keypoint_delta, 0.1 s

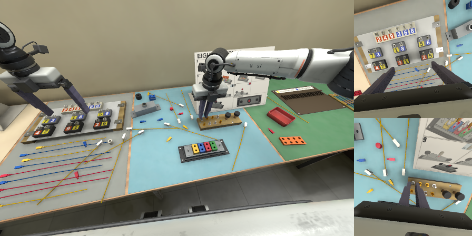R 127 427 380, 0 100 0, 98 0 18, 16. L -432 338 322, 0 100 0, 100 0 10, 128. Base. Head -6 50. Camera 485, 0 76 65, 100 0 0

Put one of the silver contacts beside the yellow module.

R500506500 E500500
